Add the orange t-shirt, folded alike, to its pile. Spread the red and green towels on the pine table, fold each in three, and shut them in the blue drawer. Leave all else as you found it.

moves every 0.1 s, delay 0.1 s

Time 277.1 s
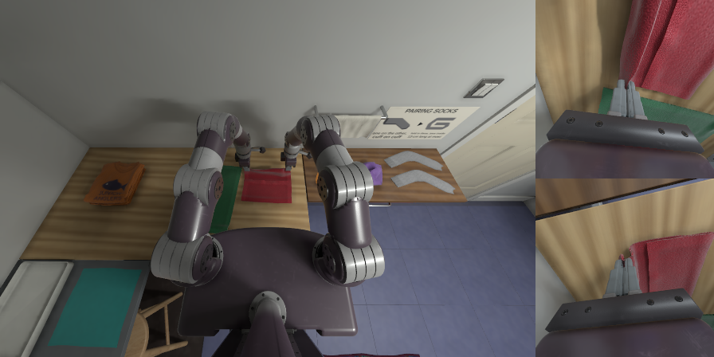C560 R527703374500600500499500400005e535591332 L473705377500600500499500400005e466591336 E500560

R499498475 L500497479
R499500475 L499499478
R499500475 L499500478
R500503476 L499503479
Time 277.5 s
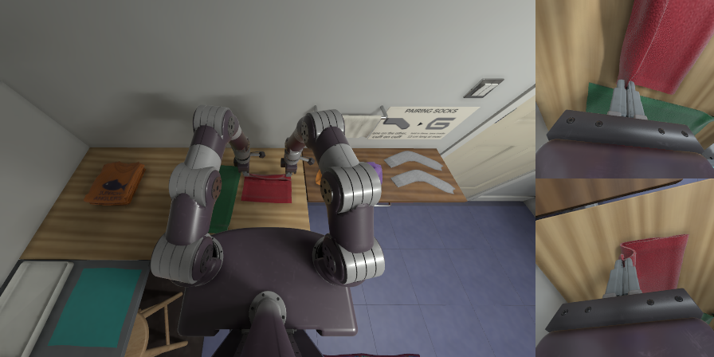C560 R527701364500600500499500400005e534584328 L473703368500600500499500400005e467585334 E500560

R500508476 L499506480
R499512479 L499509482
R499514482 L499512485
R499515486 L500513488
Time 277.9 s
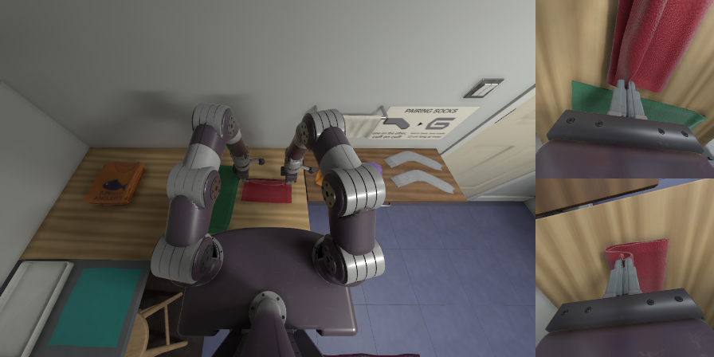C560 R527704354500600500499500400005e533583326 L472705360500600500499500400005e467584333 E500560

R499517488 L500514490
R500519491 L499515492
R500519494 L499515494
R500512497 L499511497
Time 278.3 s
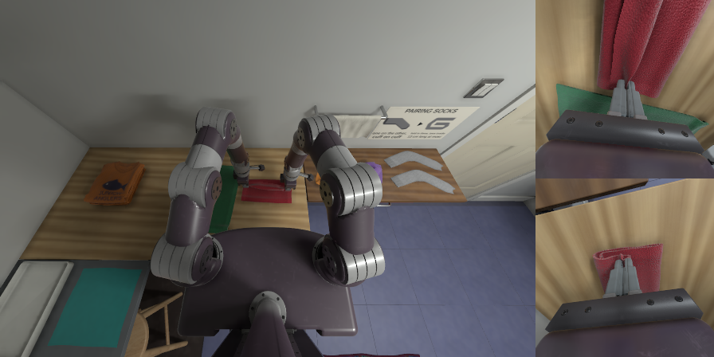C560 R526711349500600499499499400005e532588327 L472711356500600500499500400005e468588334 E500560

R500505498
L500501499
hold
R500501498500500500512 L500501499500500500511
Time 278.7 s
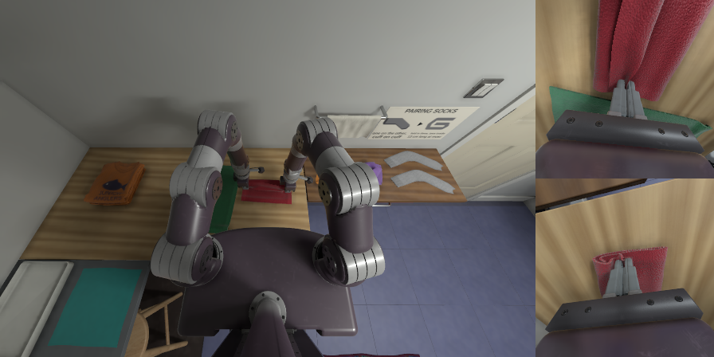C560 R526714349500600500499500400004e532590327 L472713355500600500499500400005e468590335 E500560

R500500497 L500500497
R500498496500500500516 L500498495500500500525
R500496495 L500496496
R500495495500500500514 L500495496500500500514
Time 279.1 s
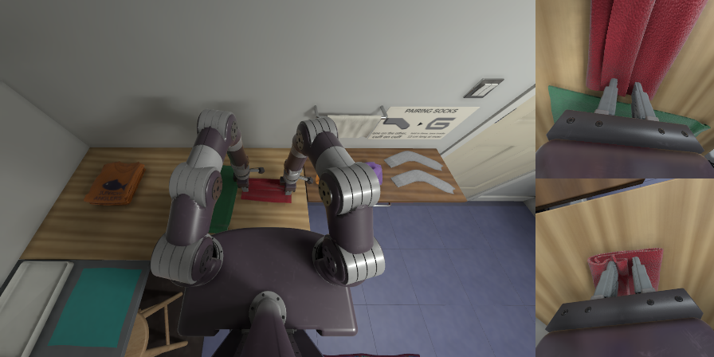C560 R526713348500600500499500400030e532590327 L472712354500600500498500400030e468589334 E500560

R500494496 L501494497
R499493498500500500515 L501493498500500500515
R499492499 L501492498
R499491500500500500515 L502491499500500500515
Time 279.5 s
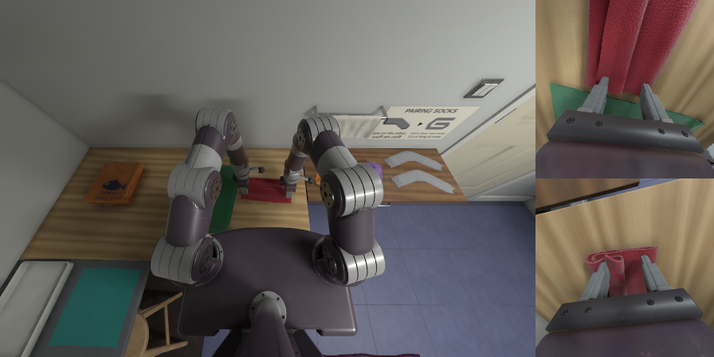C560 R526710346500600500499500400059e532587326 L472710353500600500498500400059e468586333 E500560

R499491500 L502490501
R499491500 L502491501
L502495500
L501499499
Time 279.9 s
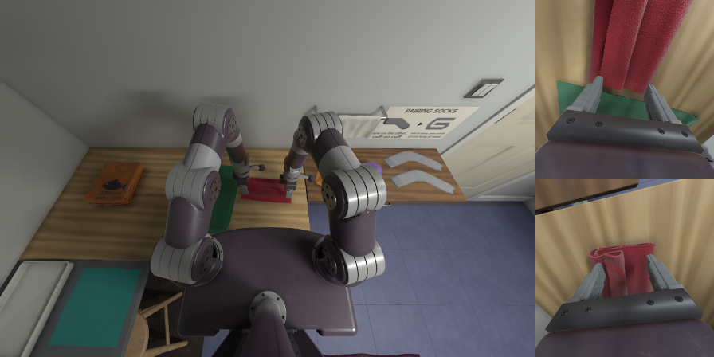C560 R526706347500600500499500400074e532583324 L473705354500600500499500400074e468582332 E500560

R500501500
hold
hold
hold
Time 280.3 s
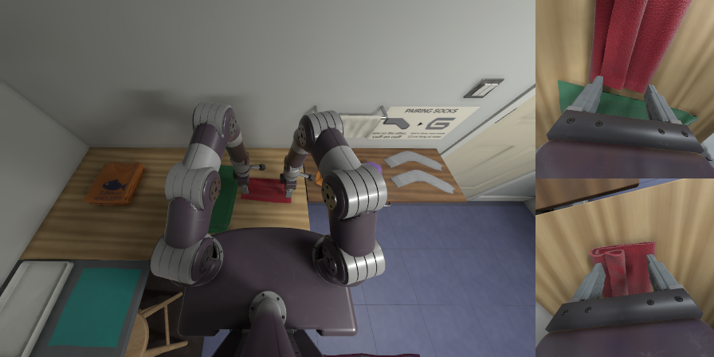C560 R526705347500600500499500400074e532583324 L473705354500600500498500400074e468582332 E500560

R497504502 L504504505
R494508505 L509508510
R494510505 L509510510
R496511504 L506511507
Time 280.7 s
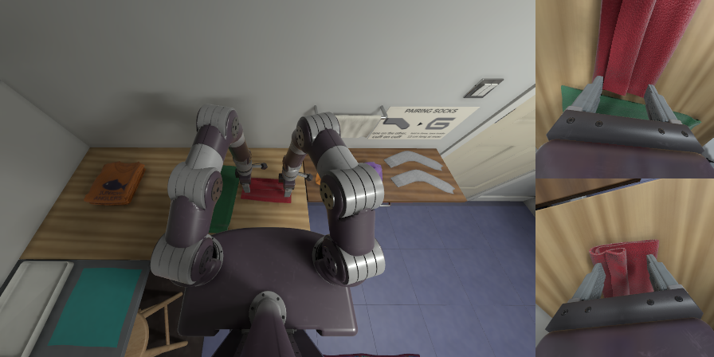C560 R524708349500600500499500400074e531585325 L476707357500600499498499400074e470584333 E500560

R498512502 L503512504
R500514500 L501514501
R500513499 L500513500
R500510498 L499510499
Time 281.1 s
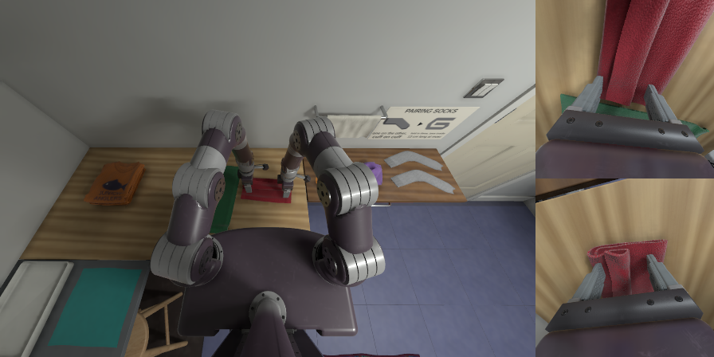C560 R523713349500600500499500400074e530590327 L477712358500600499498499400074e471590334 E500560

R500506495 L499506495
R500502491 L500502492
R500497490499500500500 L500497491499500500500
R501494490497500499500 L500493491498500501500
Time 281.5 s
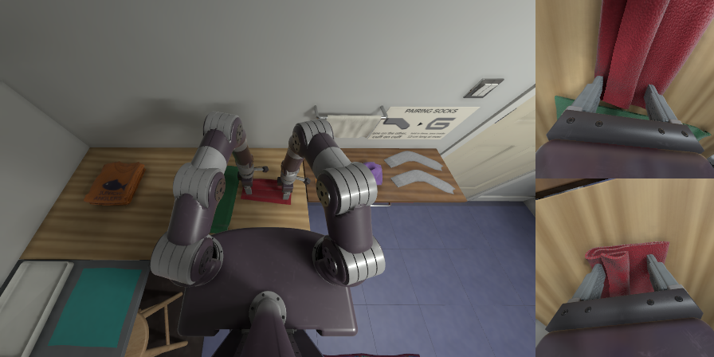C560 R523714347500600500499500400074e529591327 L477714356500600500498500400074e471591334 E500560

R500493491497500499500 L500492491498500501500
R500493489497500499500 L500492489497500500500
R500495485497500499500 L500495483496500500500
R499498482496500499500 L500498479496500501500
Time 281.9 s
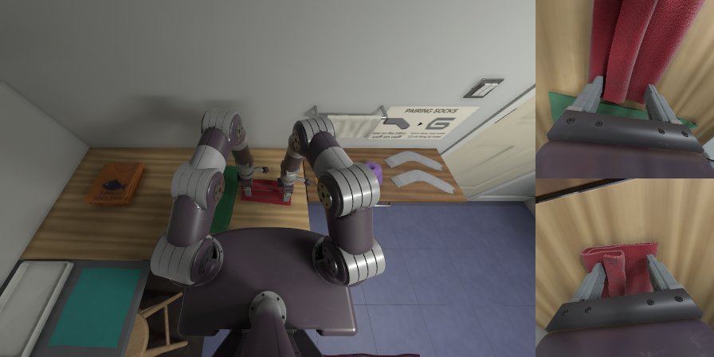C560 R523711343501600496499496400074e529588326 L477710352500600496499496400074e471588333 E500560

R499502478495500499500 L500502475496500501500
R500504478496500499500 L500504474496500501500
R500505478496500498500 L500505475495500501500
R499505478496500498500 L500505477495500501500
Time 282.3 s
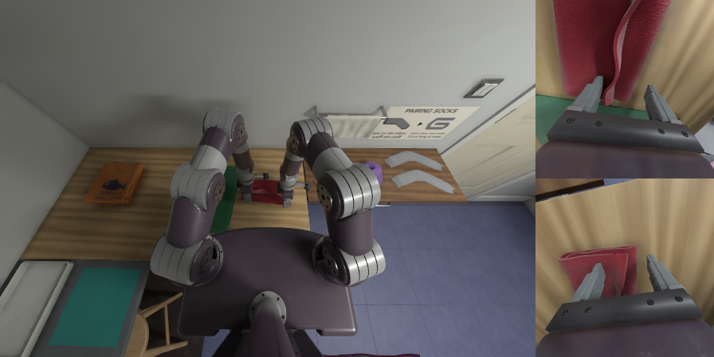C560 R523712334503599490498490401074e527587324 L477711342498599490499490401074e473586332 E500560

R500504480497500499500 L500503480496500501500
R500502484497500499500 L500501483498500501500
R500501490 L500501490499500501500
hold
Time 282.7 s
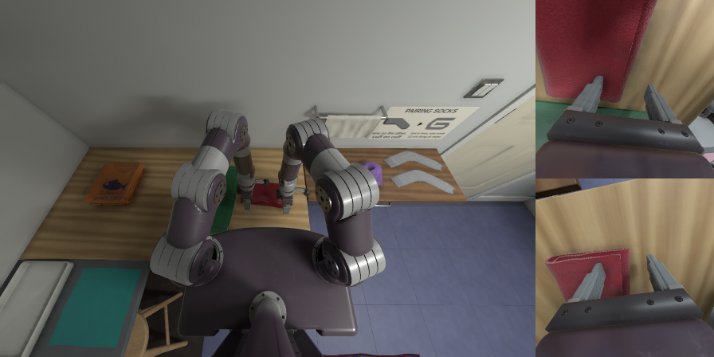C560 R523713327505599485498485401074e525588323 L477712334496599485499485401074e475587331 E500560

L500501499
hold
R500500499500500500493 L500500499500500500493
R500494498 L500494498
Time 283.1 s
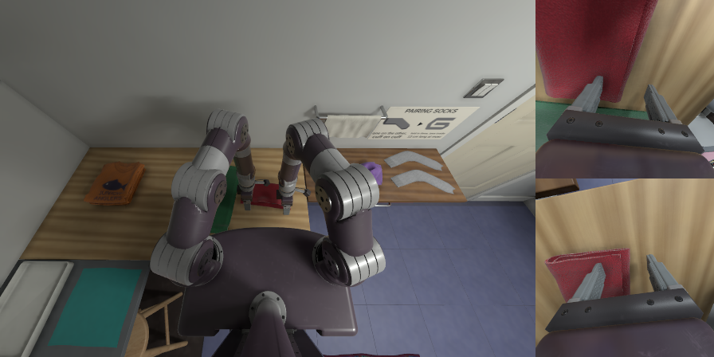C560 R523713326505599485498485401074e525588323 L477712334496599485499485401074e475587331 E500560

R500487498499500499489 L499488497499500500487
R499484499 L499485496
R499484498499500499492 L498485495499500501492
R500483494498501498500 L497484490497501501500
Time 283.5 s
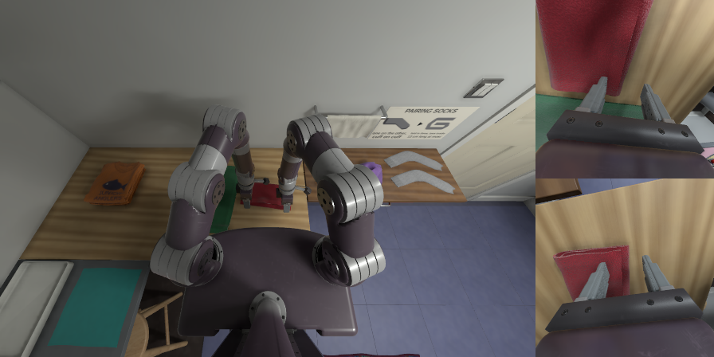C560 R523707326506599484498484401052e525583322 L476706332496599484499484401052e475583330 E500560

R500483489497502497492 L496484486496502501492
R499483483496502497500 L495484480495502501500
R499484480496502498500 L494485477495502501500
R500491487 L496491484
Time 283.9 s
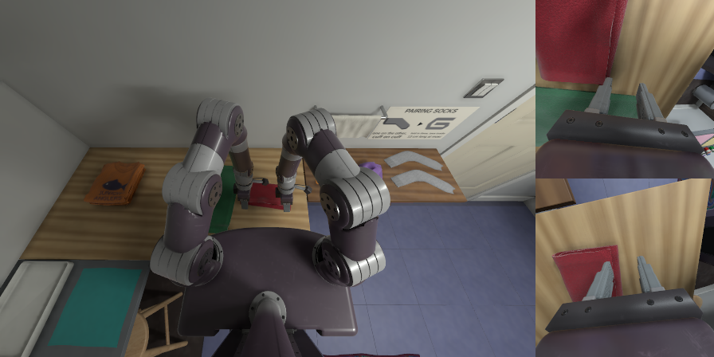C560 R523699321509597480495480402044e524576318 L474699326494597478497478403044e474576327 E500560

L498498494
R501501499499500499500
R500501500
R500501500500500500500
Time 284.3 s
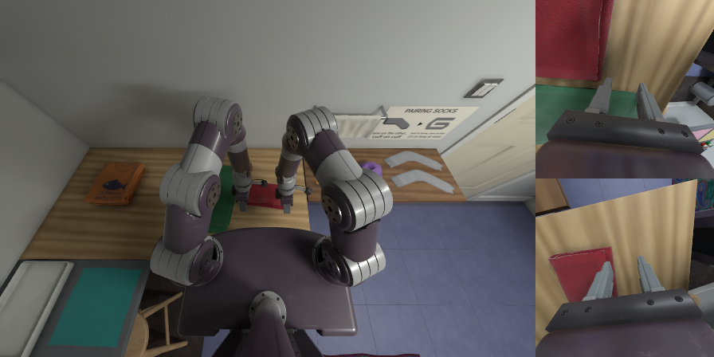C560 R523697319510597478494478403044e524574316 L473697323493597477496476403044e473573325 E500560

hold
hold
hold
B499506500
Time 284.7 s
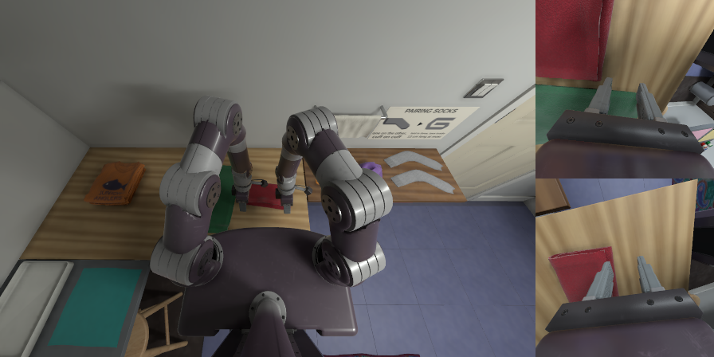C560 R523697319510597478494478403044e524574317 L473697323493597477496476403044e474574325 E500560

B498517500
B497529499
B497539499
B496548499
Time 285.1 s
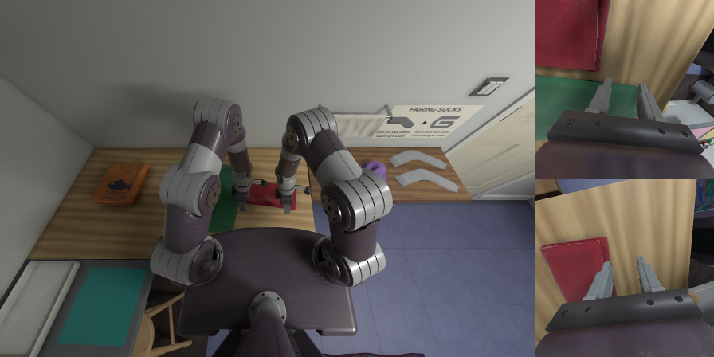C560 R522697319510597478494478403044e524574317 L472697324493597477496476403044e474574326 E500560

B495556499
B494561499
R499500498 B494564499
B494564499
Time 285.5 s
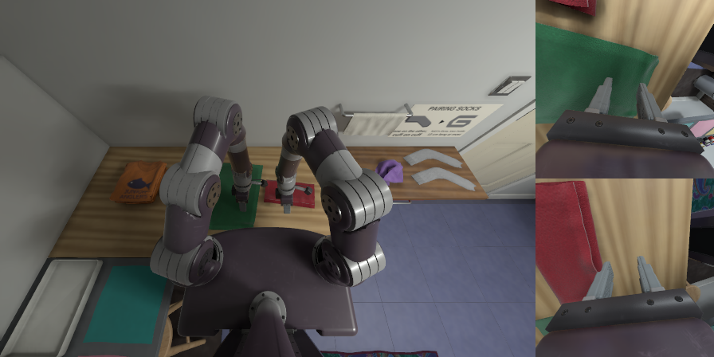C560 R523697319510597478494478403044e527574317 L473697323493597477496476403044e477574326 E500560

L500501499 B494561499
B494557499
B495550500
B496543500
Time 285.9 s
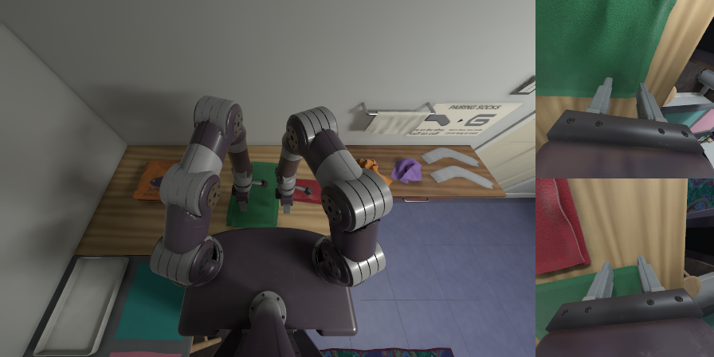C560 R523697319510597478494478403044e527574317 L474697323494597477496476403044e478574326 E500560

B497532499
B498522499
B499509500
hold
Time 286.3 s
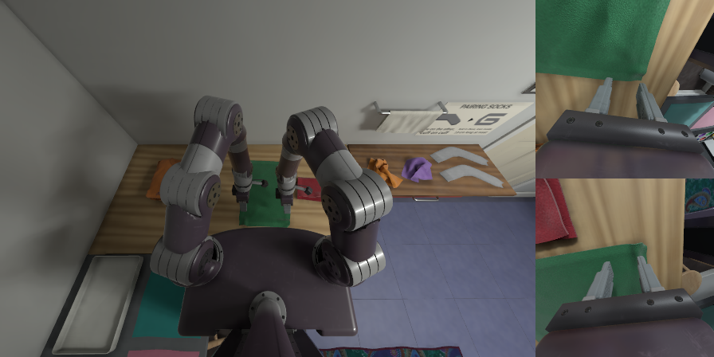C560 R524697319511597478494478403044e526574317 L475697324494597477496476403044e476574326 E500560

hold
hold
hold
hold
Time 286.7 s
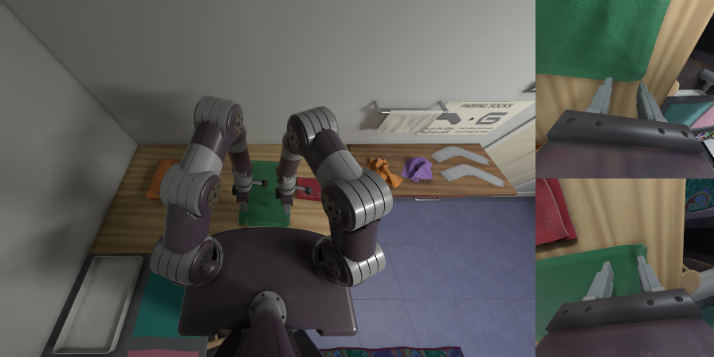C560 R523697319510597478494478403044e524574316 L474697323493597477496476403044e474574325 E500560

hold
hold
hold
R501508492503501501500 L499507492503501499500
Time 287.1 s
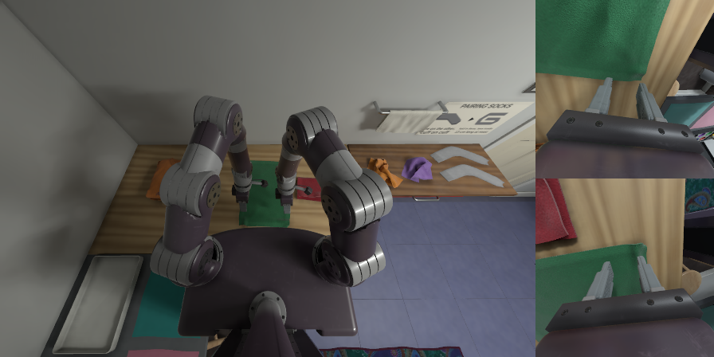C560 R523697319510597478494478403044e524574317 L474697323493597477496476403044e474574326 E500560

R500515486506502502500 L498514484506502498500
R499516485507502503500 L498515483507502498500
R500515487507502503500 L498513486507502498500
R500515489507501503500 L497513489507502498500
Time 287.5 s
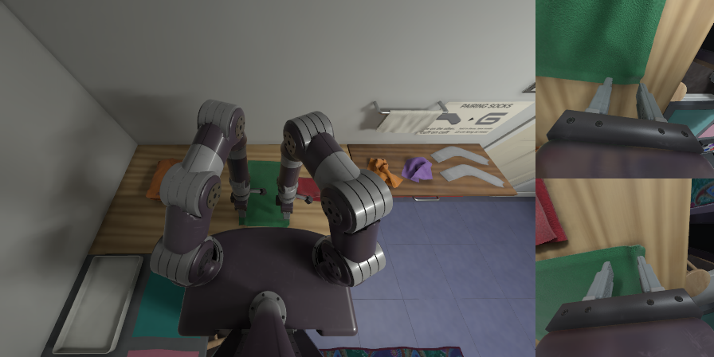C560 R523703314507599486492486401044e522577316 L473702318495599485493485401044e475576326 E500560

R500516491507501503500 L498515491507501497500
R500516493506501503500 L499516493506501497500
R501516494505501502500 L499516494505501498500
R501515496504500502500 L499515496505500499500
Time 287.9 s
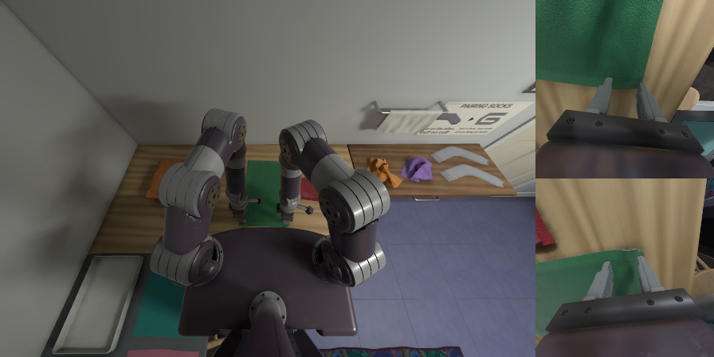C560 R522709311503600495491495401044e520582315 L472709315499600494490494401044e475582326 E500560

R501514497504500503500 L500514497505500499500
R501513497503500502500 L501513498
R500511499 L500510498
R501509499 L500508499
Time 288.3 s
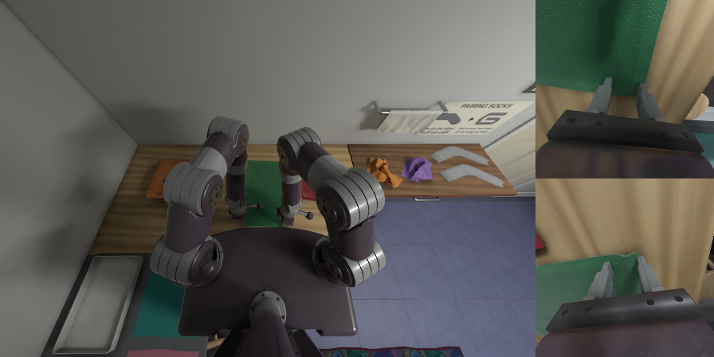C560 R522715310500600500491500400044e519588316 L471715314500600500490500400044e476589328 E500560

R501507500 L501507499
L501504499
R501505500
hold
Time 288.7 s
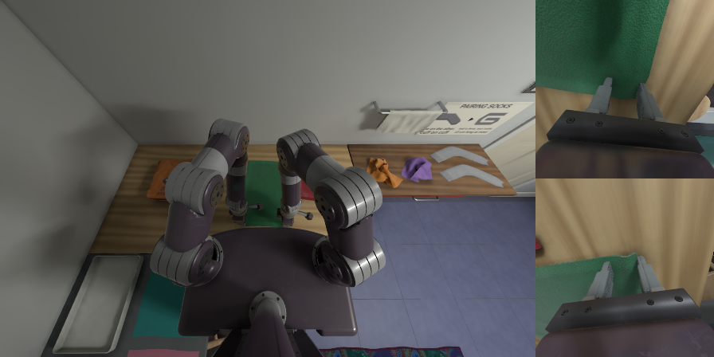C560 R522716310500600500491500400044e519590317 L471716314500600500490500400044e476592329 E500560

hold
R501504500500500500494 L501503500500500500494
R501504501500500500490 L501503501500500500490
R501504502 L501503501
R501504503501500500492 L501503502499500500492
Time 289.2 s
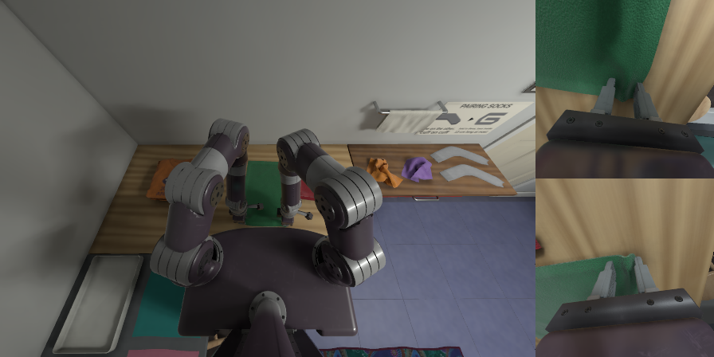C560 R522716310500600499491499400035e519590317 L471716314500600500490500400034e476592329 E500560

R501504503 L501503503
R501504502500500500493 L501503503500500500494
R501504503 L501503503
R501504503500500500494 L501503502500499501493
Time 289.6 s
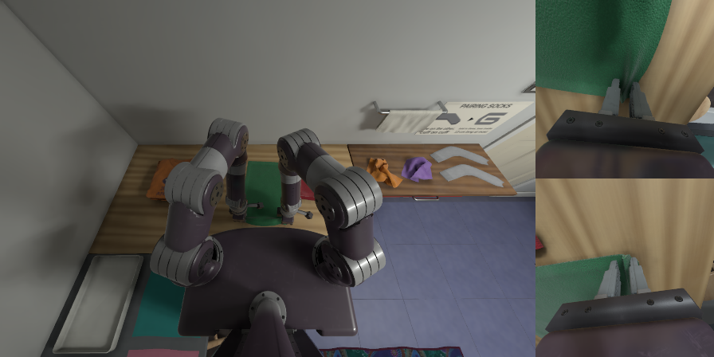C560 R522716311500600500491500400020e520590318 L471716315501600500490500400021e476591329 E500560

R501504503 L501503503
R501504503501501501494 L501503503500500500495
R501504503 L501503503
R501504503500500500494 L501503503500500500495
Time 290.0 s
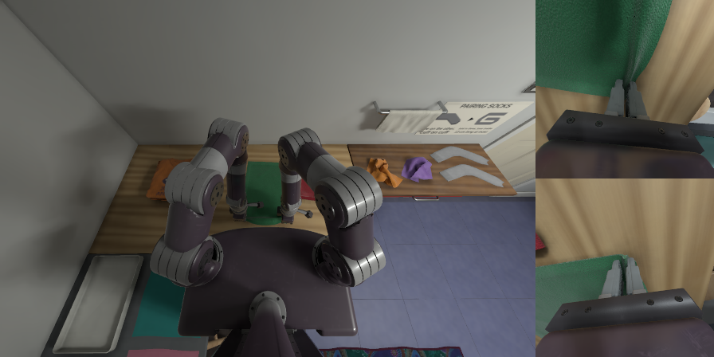C560 R522716312500600500490500400012e520590318 L471716316500600500491500400010e476591329 E500560

R501504503500500500494 L501503503500500500495
L501503503
R501504502
hold
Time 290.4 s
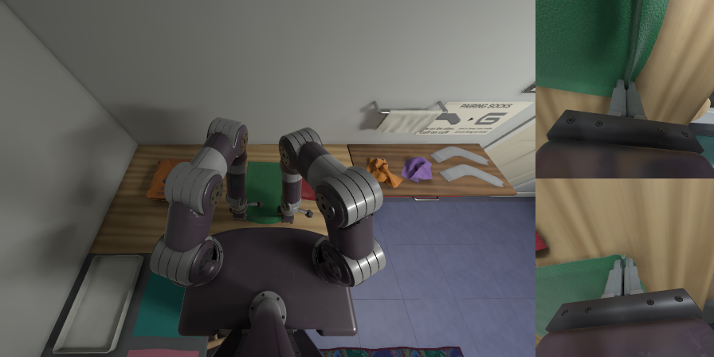C560 R523716313500600500490500400007e521590318 L471716317500600500491500400006e475591329 E500560

L501503501500500500490
hold
hold
hold
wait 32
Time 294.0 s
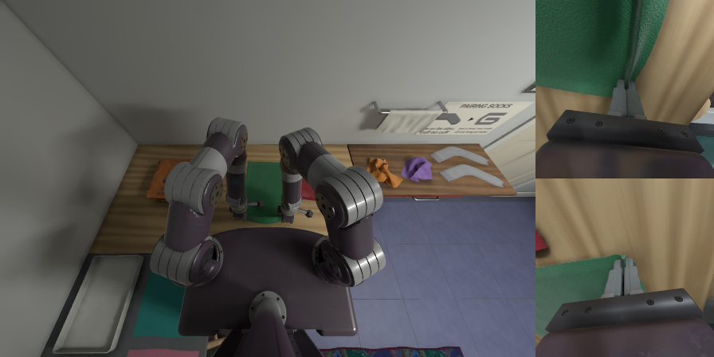C560 R523716313500600500490500400007e521590318 L471716317500600500491500400005e475591329 E500560

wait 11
R502495503 L502494502
R502486505500500500500 L502485504
R502482506499499499500 L502482505499500501500
R502482506 L502483507
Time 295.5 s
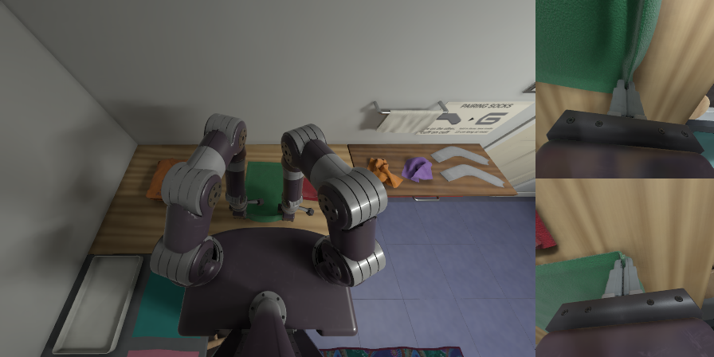C560 R523712314500600499490499400006e522587317 L472712318500600500491500400005e475587327 E500560

R503484509 L502485510
R503486513499501500490 L502486512499500500500
R503489516 L502489516
R502493518499500499500 L502492518499500501500
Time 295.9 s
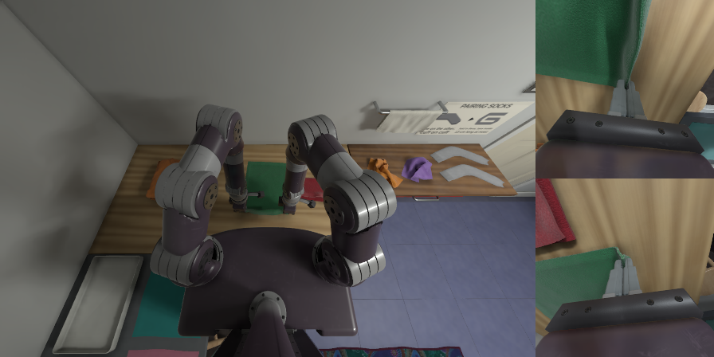C560 R524705319501600498490498400005e525579316 L472705323500600498491498400005e473579326 E500560

R502496519 L502495519499500501500
R502498519499500500500 L502498519
R502500519 L503500520499500500500
R502501520 L503501520
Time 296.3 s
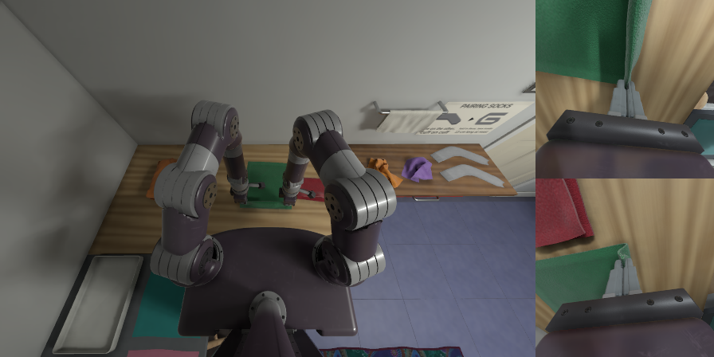C560 R524703328501600497490497401005e528577318 L473702331499600497491497400005e472576326 E500560

R503503519499500500500 L502504519499500500500
R503506518 L502507518
R502510516500500499500 L502510516
R502513514500500499500 L502512514499500501500
